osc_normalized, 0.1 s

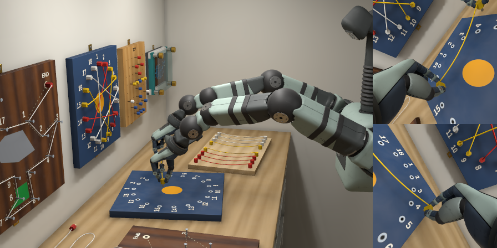R 716 -89 912, 1 0 -100, 98 18 1, 2, tips 12 29 104, 13 49 105, 5 38 53, -8 36 47. L 679 111 908, 0 -1 -100, -98 18 0, 2, tips 12 -29 104, 13 -49 105, 5 -38 53, -9 -36 47. Base. Camera 441 1506 1482, 11 -96 -27, -99 -11 -1

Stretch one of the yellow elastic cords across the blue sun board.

[0.001, 0.003, 0.000, 0.000, 0.000, 0.000, 1.00, 0.000, 0.000, 0.000, 0.000, 0.000, 0.000, 0.000, 0.000, 0.000, 0.000, 0.000, 0.000, 0.000, 0.003, -0.001, 0.000, 0.000, 0.000, 1.00, 0.000, 0.000, 0.000, 0.000, 0.000, 0.000, 0.000, 0.000, 0.000, 0.000, 0.000, 0.000, 0.015, 0.085, 0.008]
